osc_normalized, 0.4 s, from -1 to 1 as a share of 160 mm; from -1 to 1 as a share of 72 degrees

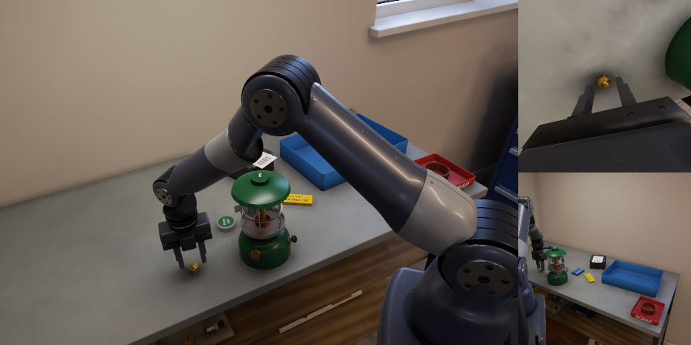R 610 -74 38, 0 -1 -100, -82 -58 0, 42. Base. Camera 232 449 710, 28 -77 -57, -95 -31 -6

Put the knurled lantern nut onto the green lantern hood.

[0.000, -0.001, -0.100, 0.000, 0.002, 0.000, 0.67, 0.000, 0.000, 0.000]
